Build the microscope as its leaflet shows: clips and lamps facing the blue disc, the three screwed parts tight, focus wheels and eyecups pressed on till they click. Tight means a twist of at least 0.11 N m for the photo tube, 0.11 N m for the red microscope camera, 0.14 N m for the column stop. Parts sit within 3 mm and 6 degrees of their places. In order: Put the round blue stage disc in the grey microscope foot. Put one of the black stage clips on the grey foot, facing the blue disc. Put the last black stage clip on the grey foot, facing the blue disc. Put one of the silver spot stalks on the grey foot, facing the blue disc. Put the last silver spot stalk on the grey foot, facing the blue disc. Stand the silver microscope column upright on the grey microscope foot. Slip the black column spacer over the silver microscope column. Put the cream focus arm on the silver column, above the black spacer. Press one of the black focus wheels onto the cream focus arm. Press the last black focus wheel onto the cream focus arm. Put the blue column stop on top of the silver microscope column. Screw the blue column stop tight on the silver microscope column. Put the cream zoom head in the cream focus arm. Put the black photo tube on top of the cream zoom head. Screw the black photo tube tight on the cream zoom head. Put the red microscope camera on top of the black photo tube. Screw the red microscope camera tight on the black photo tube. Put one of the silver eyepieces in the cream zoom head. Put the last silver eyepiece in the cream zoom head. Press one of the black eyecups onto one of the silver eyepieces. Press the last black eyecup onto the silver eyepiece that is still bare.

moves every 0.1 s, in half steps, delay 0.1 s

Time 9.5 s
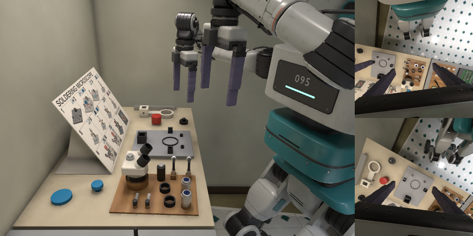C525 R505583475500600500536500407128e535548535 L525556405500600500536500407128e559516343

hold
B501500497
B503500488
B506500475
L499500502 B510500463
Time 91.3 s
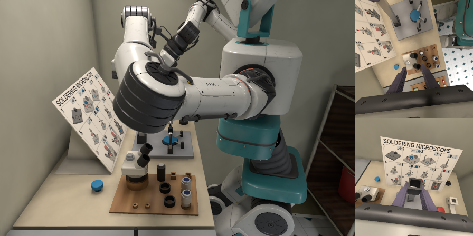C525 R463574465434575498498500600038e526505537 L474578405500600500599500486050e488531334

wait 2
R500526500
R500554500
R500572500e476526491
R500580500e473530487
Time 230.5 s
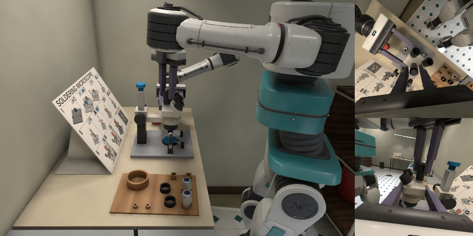C525 R494594469502513401400498498070e561556544 L490580466499600500585501448036e492514390

L500500500502396501500
L500500500502396501500
L500500500503396499500
L500500500503396499500e501488498
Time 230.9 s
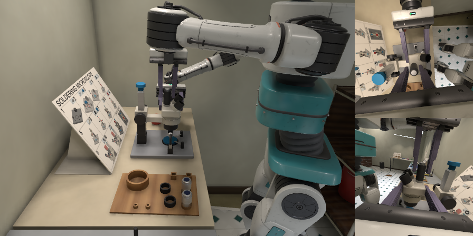C525 R494594469502513401400498498070e561556544 L490580465498600501597502525036e492514390

L500500500502396501500
L500498500502396501500
L500500500503396499500
L500500500501394498500
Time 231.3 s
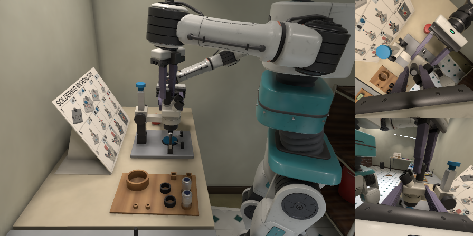C525 R494594469502513401400498498070e561556544 L490580466498600501549500587036e492512390

L500500500501394498500
L500500500502396501500
L501500498502396501500
L501500498502396501500
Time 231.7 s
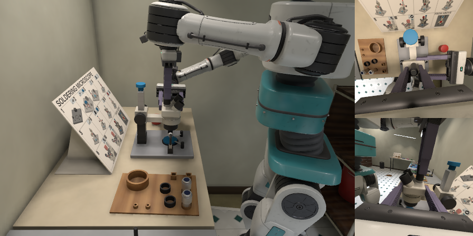C525 R494594469502513401400498498070e561556544 L490580465498600500471499596036e492511390

L500500500501412498500
L500500500501454498500
L500500500500488500500
hold
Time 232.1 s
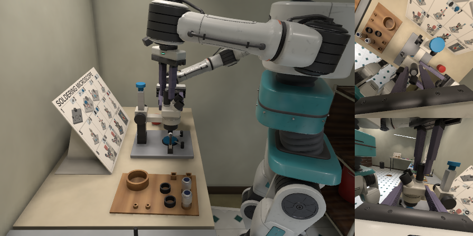C525 R494594469502513401400498498070e561556544 L490580465499600500428499569036e492510390

L500500500500500500494
hold
hold
hold
hold
